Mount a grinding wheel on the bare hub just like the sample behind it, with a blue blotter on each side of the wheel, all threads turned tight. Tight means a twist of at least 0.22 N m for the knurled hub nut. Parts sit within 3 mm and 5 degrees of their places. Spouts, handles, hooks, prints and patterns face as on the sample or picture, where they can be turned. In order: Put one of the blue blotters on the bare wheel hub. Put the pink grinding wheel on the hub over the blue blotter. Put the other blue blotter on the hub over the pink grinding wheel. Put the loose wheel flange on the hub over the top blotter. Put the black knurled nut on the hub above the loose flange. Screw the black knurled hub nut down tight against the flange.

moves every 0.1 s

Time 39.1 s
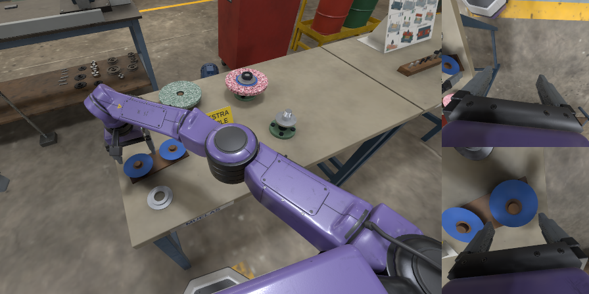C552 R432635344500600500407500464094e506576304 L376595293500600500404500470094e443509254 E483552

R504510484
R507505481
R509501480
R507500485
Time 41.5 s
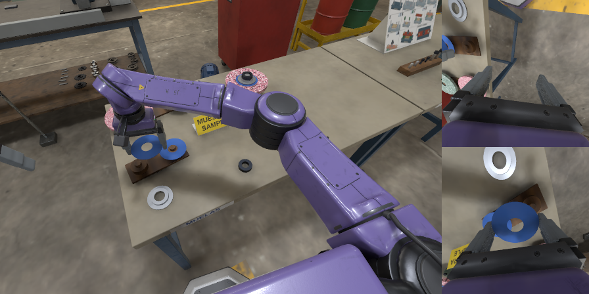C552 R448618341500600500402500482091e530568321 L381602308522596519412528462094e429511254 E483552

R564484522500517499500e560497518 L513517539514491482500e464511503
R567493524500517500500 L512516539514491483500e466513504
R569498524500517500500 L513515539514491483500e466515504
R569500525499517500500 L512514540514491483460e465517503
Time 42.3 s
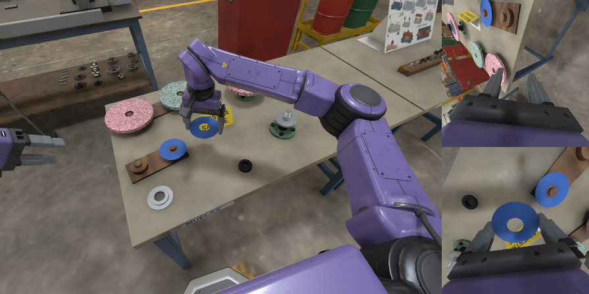C552 R491614357499600500402499520091e569569326 L389612334549570552440570462052e406522256 E483552

R570501525500516499500 L510510541515490483500
R569500524500516499500 L511510541515490483500
R569500524500517500500e544503484 L510509540514490482500e474535508
R568500524500516500500e540503483 L510509540514491482500e477537510
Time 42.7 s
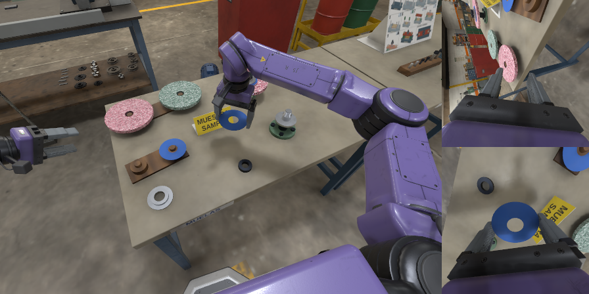C552 R513614365500600500407500537091e585569322 L392615347554550567459586469052e396532258 E483552

R569500524499516500500e536502483 L510508540514491482500
R569500525500516499500e532500483 L510509540514491483500
R569500524500517499500e529499483 L508512538514491483500
R568500523500517499500e526502484 L506516534513491484500
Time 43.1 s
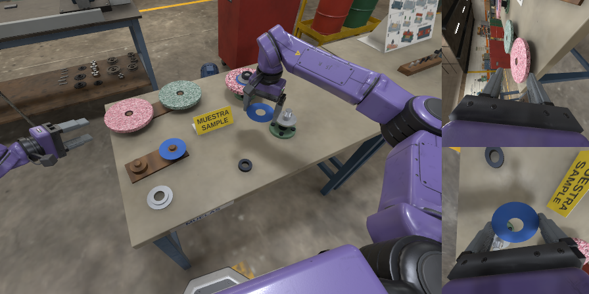C552 R536613373500600500416500554091e597569316 L395618360555528578479596480052e390545261 E483552

R566501523500516500500e523501484 L504521524511492487500
R562503522500515500500e519501486 L502523515508494490500
R547511516500512500500e514503489 L501519506
R530517510500508499500e508507494
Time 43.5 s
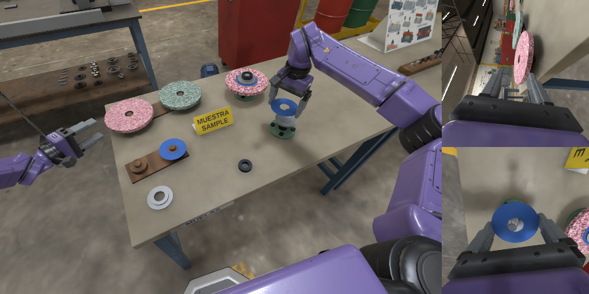C552 R556615380499600500426500567091e603570311 L396625367552513584493599489052e387558265 E483552

R514516504500504499500e503506498
R505509502
hold
R500501500 L501500500
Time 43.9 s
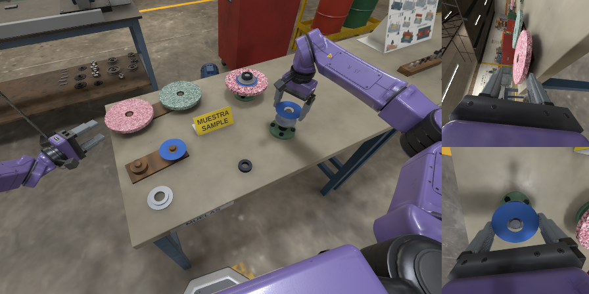C552 R559619382500600500429500570091e604571311 L396626367552512585494599489052e387560265 E483552

hold
hold
hold
R500505500 L503505504
R500509500 L507509508
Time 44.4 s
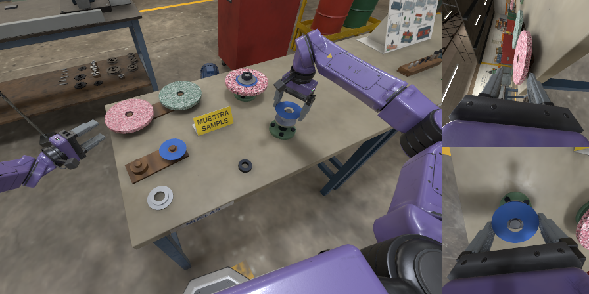C552 R559619382500600500428500570091e604572311 L396626367552512585493599489052e387560265 E483552

R500514500 L510511513
R500516500 L512509517
R500516500 L513506519
R500515500 L513504520
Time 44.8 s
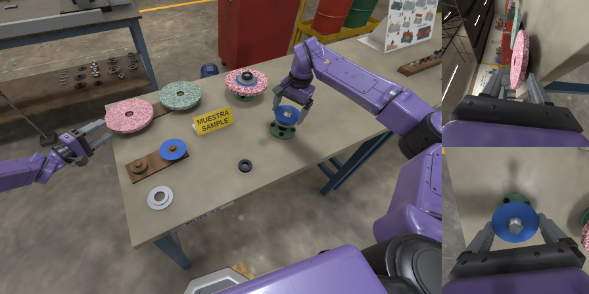C552 R559624381500600500429500570091e604573311 L400630372552512584494599489052e390564269 E483552

R501515500 L512503519
R500514500 L510503516
R500510500 L507501511
hold
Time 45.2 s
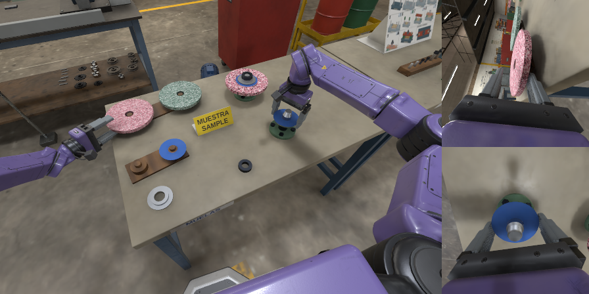C552 R559629382500600500429500570091e604575311 L403631378552512585493599489052e393567272 E483552

R500502499 L501500502
L500500500
L500500500500500500460
L500500500500500500460
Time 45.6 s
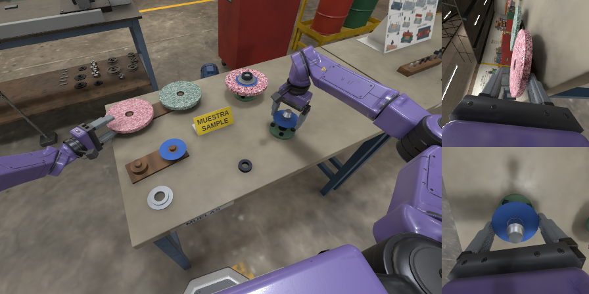C552 R559629382500600500429500570091e604575311 L404631378552512585494599489041e394567273 E483552

L500500500500500500460
hold
hold
L500500500500500500500
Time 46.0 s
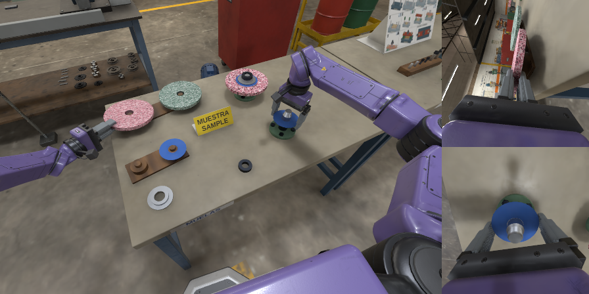C552 R559629382500600500429500570091e604575311 L404631378552512585494599490013e393567273 E483552

hold
hold
R500500500500500500510 L500490500
R500498500 L501481500
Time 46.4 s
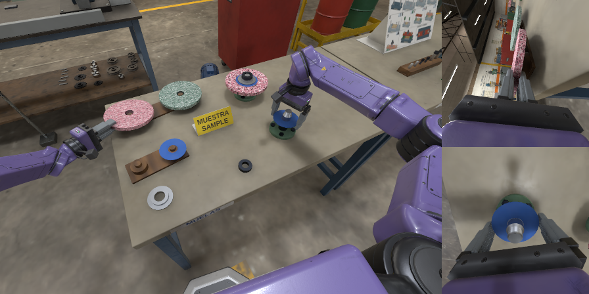C552 R560629381500600500429500570094e605575311 L404630378552513585493599488013e394567272 E483552

R500489500 L507470500500501500500
R501478499 L515460499503502499500
R501465497 L526452497504504498500e502468494
R502459493 L536449497504505498500e506465495
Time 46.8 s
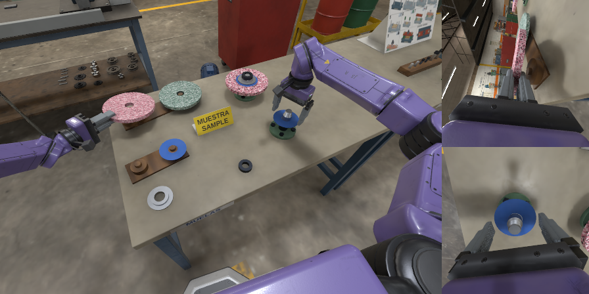C552 R560622381500600500429500570094e605573310 L409619378554514583493599488013e394557270 E483552

R505461481 L547451497504507497500e509467496
R509468467 L556459497504507497500e511472497
R513480451 L564470496504507497500e512480501
R516490440 L570481495503507498500e514487505
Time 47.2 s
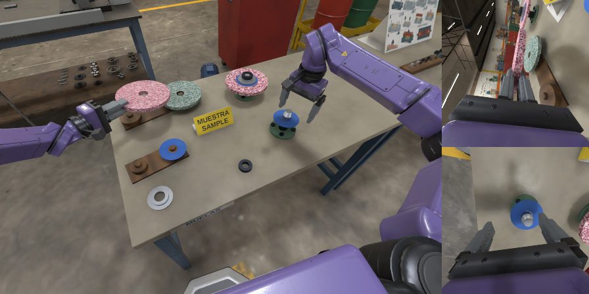C552 R562612371500600500429500570094e610569305 L427607377560511579493599491013e398546269 E483552

R517497434 L573490495503507498500e516494510
R518499431 L574495495503507497500e517499512
R518500431 L574496495503507497500e518502514
R517500430 L574497495503507497500e520503515
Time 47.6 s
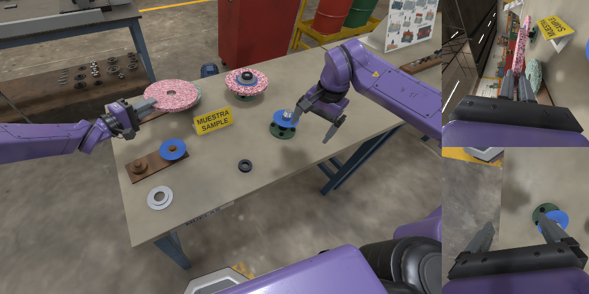C552 R568612349500600501429500570094e622571289 L451605376566510575494600492013e404544273 E483552

R517500431 L574497495503507497500e523504516
R516500434 L575498494503507497500
R514500444 L574498494503507497500
R510500457 L574497495503507497500
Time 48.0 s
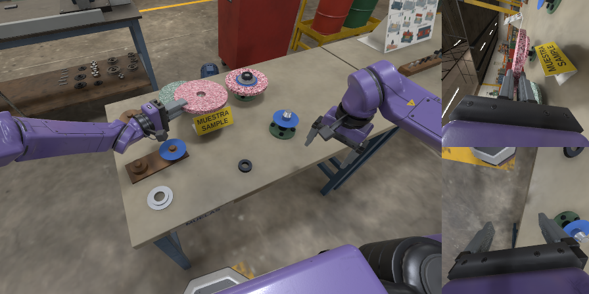C552 R573612329500600501429500570094e629573271 L475605375571508570495600494013e412545278 E483552

R506500474 L574497495503507497500
L574497496503507497500e534511516
R501500495 L574497496503507497500
L574497495503507497500
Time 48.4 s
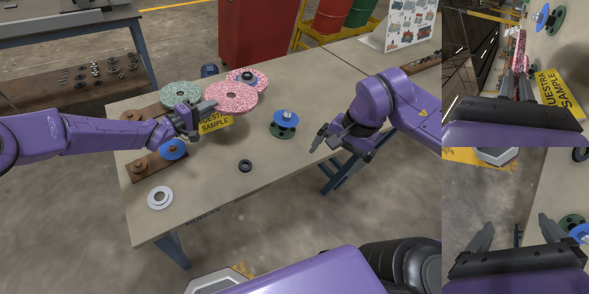C552 R574612325500600500429500570094e631573265 L499605374576506564496600496013e423547283 E483552

L574497495503507497500
L573496495503507497500
L573497495503507497500
L573497495503507497500e537527509
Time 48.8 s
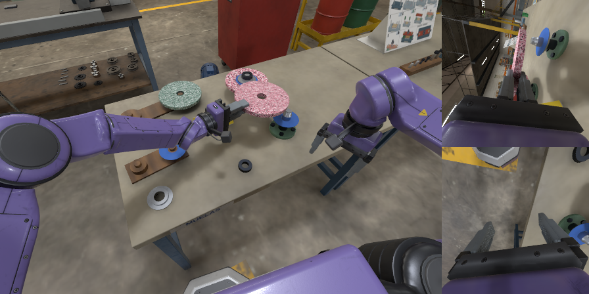C552 R574612325500600500429500570094e631573265 L523605373581504558497600497013e435552287 E483552

L571499495503507497500e533536509
L565502495503506497500e528543508
L546508497502505496500e517544505
L526514498e509539503
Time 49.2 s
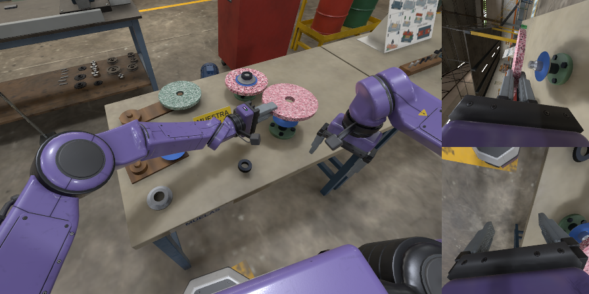C552 R574612325500600500429500570094e630574265 L544607372585503552498600499013e445564289 E483552

L509513500e503527501
Re500499499 Le500516500
hold
L499498499502500498500
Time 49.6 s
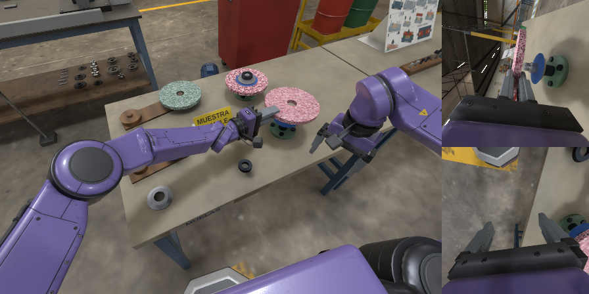C552 R574612325500600500429500570094e630573264 L545610372585502552499600498013e447570290 E483552

L499497499503500497500
hold
hold
hold
hold
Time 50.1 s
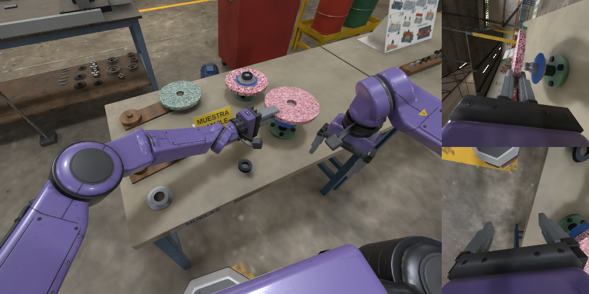C552 R574612325500600500429500570094e630573264 L545610372585501552499600500013e446571290 E483552

hold
R499499498 L499496498
hold
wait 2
R500499499
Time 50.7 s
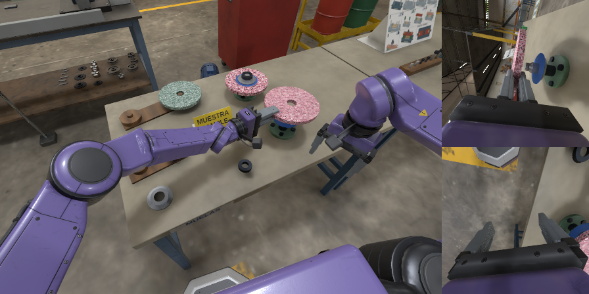C552 R574612324500600500429500570094e630573264 L545610372585501552499600500013e446570290 E483552

hold
hold
L500504499
Re500499500 L500510500e501514500
L500515500e501519499
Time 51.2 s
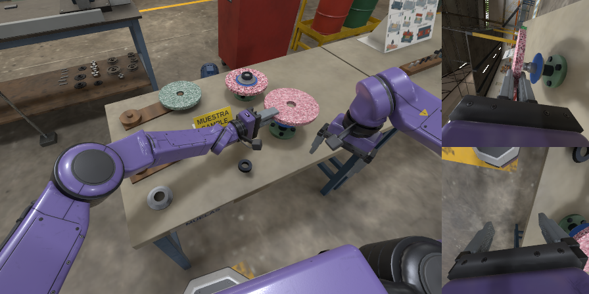C552 R574612324500600500429500570094e630573264 L545612372585501552499600500013e446571290 E483552

L500516500
L500516499
L500516498
L500516498
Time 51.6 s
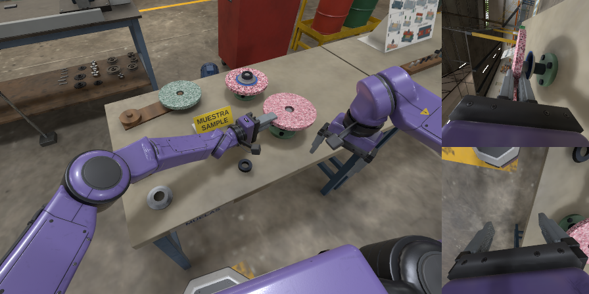C552 R574611324500600500429500570094e630572264 L545618372585500552500600500013e447576290 E483552

L500516499
L499516499e503518497
L499516499e502519497
L500513500e501513497
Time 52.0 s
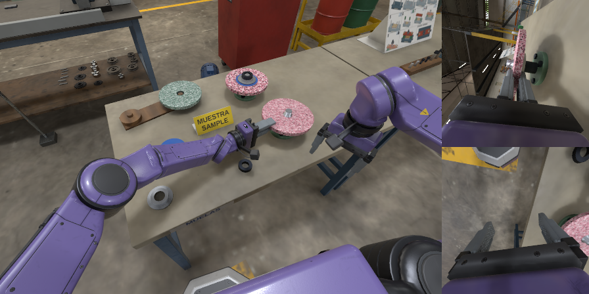C552 R574612324500600500429500570094e631572264 L545624372585500552499600500013e449582289 E483552

L500504500e501508498
Le500504498
hold
L500499499501500498500
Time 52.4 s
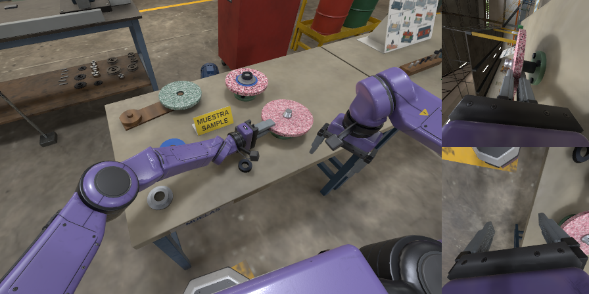C552 R574612325500600500429500570094e631572264 L545625372585500552500600500013e449584289 E483552

hold
hold
hold
L500499499500500501523
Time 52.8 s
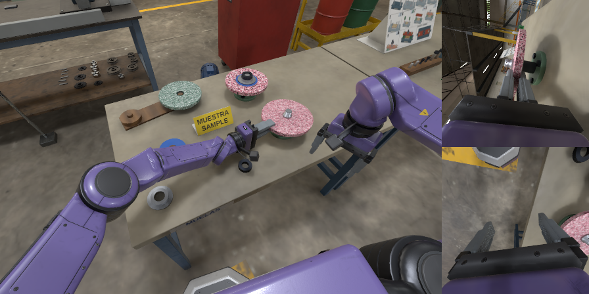C552 R574612325500600500429500570094e631572264 L545625372585499552501600501014e449584289 E483552

hold
hold
hold
R495501502 L494501498
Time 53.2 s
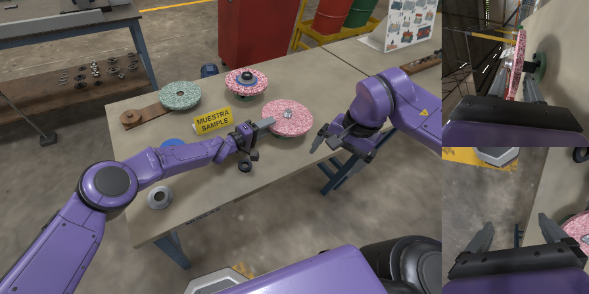C552 R574612325500600500429500570094e631572264 L545625372585500552500600501036e449584289 E483552

R485502504 L486501492
R471505509 L475500486
R456507513 L466498480
R444509517 L461487481
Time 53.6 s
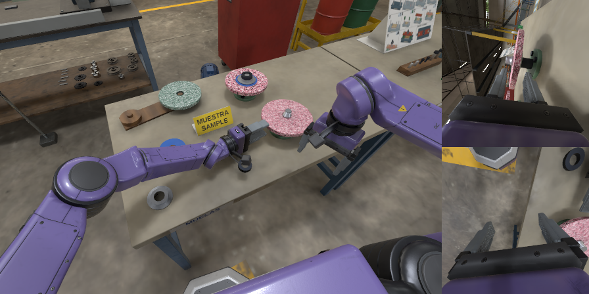C552 R565614328501600500429501570094e629572273 L537625368585500553500600500036e440581290 E483552

R438510519 L460471485
R436511520 L459460490
R435511520 L456456493
R435511520 L450462493
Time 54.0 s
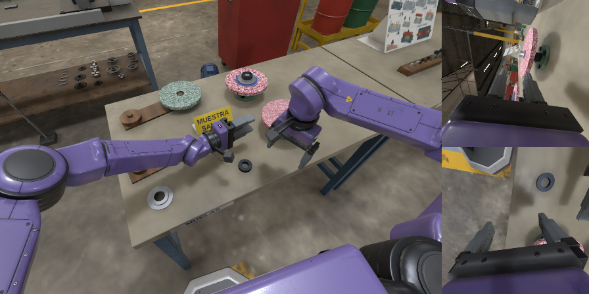C552 R544617334501600499429501570094e620571294 L523613364585500553500600500036e424571288 E483552

R434510520 L441474493
R434510520 L434485492
R434509520 L429494492e457480478
R434508520 L428497492
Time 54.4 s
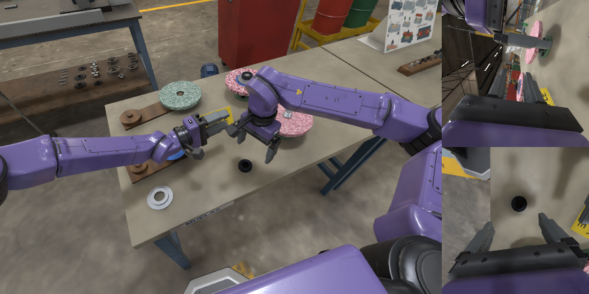C552 R523620340501600499429501570094e604570311 L502608362585500553500600501036e409563282 E483552

R434507520 L428499492
R434506520e442505531 L429500492
R434505521501500501500e440506526 L428501492
R434504521 L428501491
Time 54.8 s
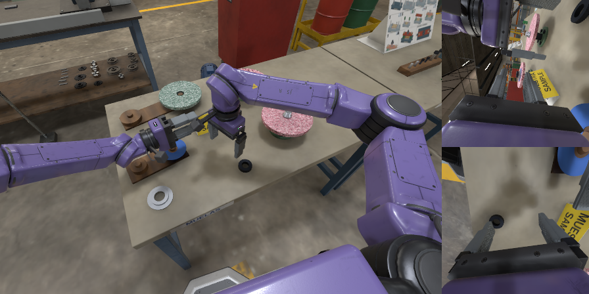C552 R502622347501600499429501570094e584571322 L479608359585500553500600501036e397559274 E483552

R434503521 L428500492
R434503521 L428500491e476493475
R434503521 L428500492
R437505520 L427501492
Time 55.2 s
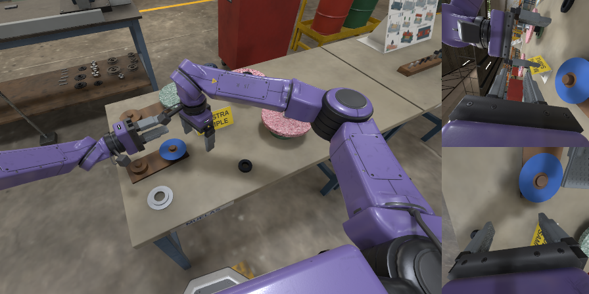C552 R480624354501600499429501570094e562572327 L456608356585499552500600501036e389557265 E483552

R442510518 L428501492
R454517515 L428501492
R470523510 L430500492
R486521506 L437500493e489505486
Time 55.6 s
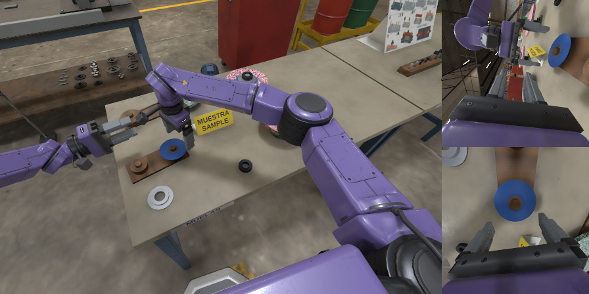C552 R466629358501600499429501570094e544573325 L433608354585500552500600501036e383558258 E483552

R496514503 L450500494e493504491
R500506501 L466500496
hold
L492500499
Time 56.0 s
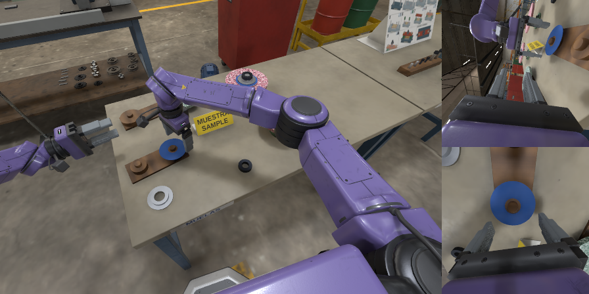C552 R465632358500600500429500570094e542575325 L421608352585500552500600500036e381559256 E483552

hold
hold
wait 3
R500500501 L501501501
hold
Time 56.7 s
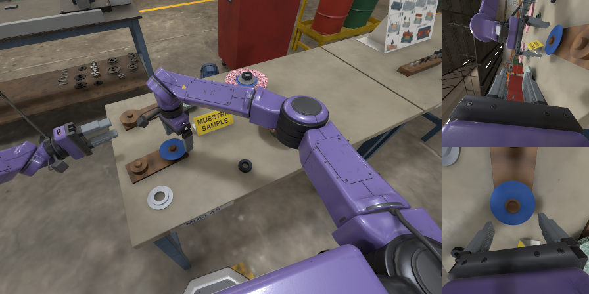C552 R465632358500600500429500570094e543575325 L421608352585500552500600500036e381559256 E483552

hold
hold
hold
R500508499
R498514498
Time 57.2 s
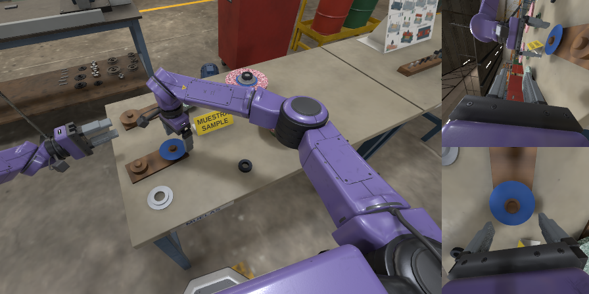C552 R465633358500600500429500570094e542575325 L421608352585500552500600501036e381559256 E483552

R494516493
R489510489
R485505485
R484501484
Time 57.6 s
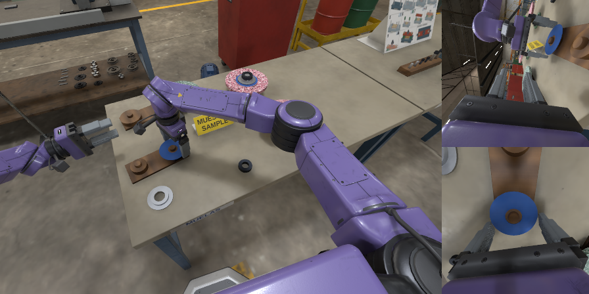C552 R462636355500600500429500570094e540577324 L421608352585500552500600500036e381559256 E483552

R489500488
hold
hold
hold
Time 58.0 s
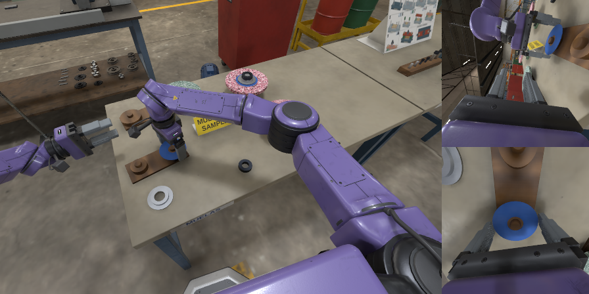C552 R460636353500600500429500570094e539578324 L421608352585500552500600500036e381559256 E483552

R500500500500500500494
hold
hold
hold
R502490500500500500495
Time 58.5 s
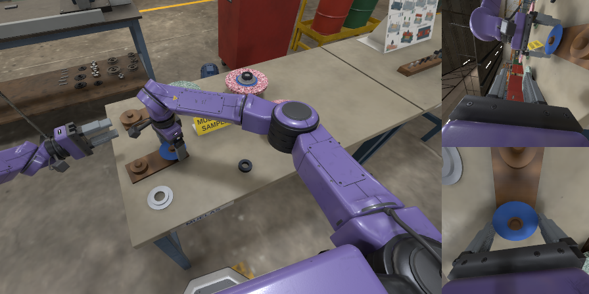C552 R460636353500600500429500570091e538578324 L421608352585500552500600500036e381559256 E483552

R504479501
R511464503e512485503
R519455505e519479504
R529451508
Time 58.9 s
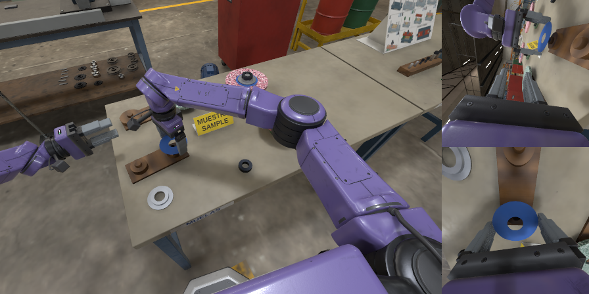C552 R463627354500600500429500570091e542573325 L421608352585500552500600500036e381559256 E483552

R537453510
R547463513
R556474515
R563486517
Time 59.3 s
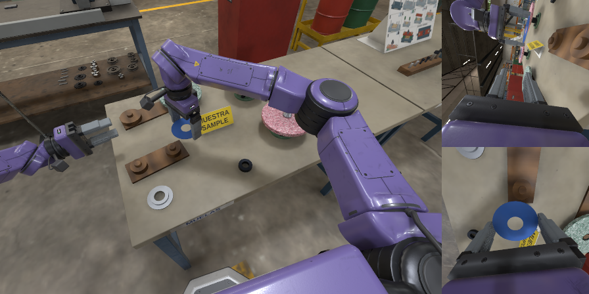C552 R476613358500600501429499570091e554566327 L421608352585500552500600500036e381559256 E483552

R567494518
R568498519
R568500519e552502492
R568501519e550502489
